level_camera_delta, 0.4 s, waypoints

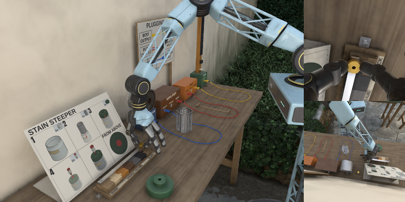R -66 631 966, 1 100 -1, 91 -1 -41, 18, tips 0 -23 175, 30 95 176, 0 19 178, -30 95 176. Camera 690, -1 40 92, 100 3 0

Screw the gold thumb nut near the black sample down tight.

R500500500500512500485t500529486i500500500m500456474r500500500
